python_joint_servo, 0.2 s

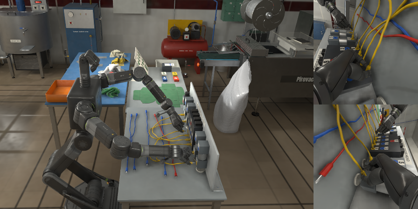R joints 77 48 -89 61 131 -40 -115, 650 -299 67, 63 -1 -78, 1 100 0, 3, tips 15 34 124, 16 58 126, 6 45 63, -10 43 56, -22 42 51. L joints 102 15 -144 68 40 12 22, 653 70 52, 63 0 -78, 1 100 0, 2, tips 17 -35 125, 16 -59 126, 7 -45 63, -10 -43 55, -22 -42 51. Torso joints 304. Base. Camera 359 -1601 1181, 5 88 -48, 100 -5 3
right.servo_j([1.340, 0.836, -1.552, 1.071, 2.291, -0.696, -2.012])
right.gripper.move(0.003)
right.move_thumb(0.015, 0.034, 0.124)
right.move_index(0.016, 0.058, 0.126)
right.move_middle(0.006, 0.045, 0.063)
right.move_ring(-0.010, 0.043, 0.056)
right.move_little(-0.022, 0.042, 0.051)
left.servo_j([1.775, 0.267, -2.505, 1.191, 0.693, 0.212, 0.383])
left.gripper.move(0.002)
left.move_thumb(0.017, -0.035, 0.125)
left.move_index(0.016, -0.059, 0.126)
left.move_middle(0.007, -0.045, 0.063)
left.move_ring(-0.010, -0.043, 0.055)
left.move_little(-0.022, -0.042, 0.051)
torso.move(0.304)
base.move(0.000, 0.000, 0.000)

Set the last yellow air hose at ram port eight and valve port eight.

right.servo_j([1.335, 0.829, -1.548, 1.062, 2.291, -0.686, -2.014])
right.gripper.move(0.000)
right.move_thumb(0.015, 0.051, 0.119)
right.move_index(0.019, 0.041, 0.120)
right.move_middle(0.006, 0.045, 0.062)
right.move_ring(-0.010, 0.044, 0.055)
right.move_little(-0.021, 0.041, 0.051)
left.servo_j([1.764, 0.260, -2.514, 1.151, 0.674, 0.267, 0.370])
left.gripper.move(0.000)
left.move_thumb(0.017, -0.052, 0.119)
left.move_index(0.019, -0.041, 0.119)
left.move_middle(0.006, -0.045, 0.063)
left.move_ring(-0.010, -0.044, 0.055)
